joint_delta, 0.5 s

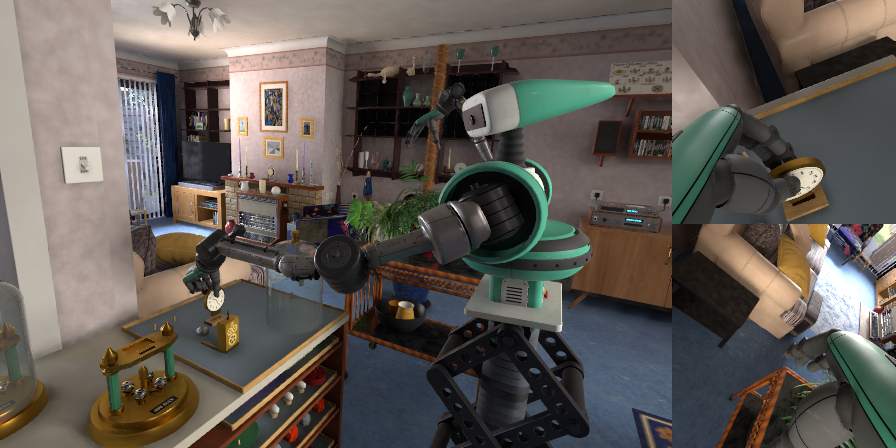R joints 95 75 -30 99 -97 115 -163, 380 -426 1322, -1 -1 -100, 100 -1 -1, 96, tips 15 -12 123, 21 106 124, 4 106 125, -13 107 122, -28 104 102. L joints 63 28 -32 41 65 -56 -2, 705 297 906, 0 -37 -93, -100 -1 0, 3, tips 15 -40 125, 23 -58 125, 6 -57 125, -10 -40 62, -21 -40 56. Torso joints 287. Base. Camera -65 957 1332, 49 -84 -22, -86 -51 4

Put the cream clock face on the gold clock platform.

Rt500500500 L499507500517497491512497t502481493i498509497m499510496r500499496l500499496
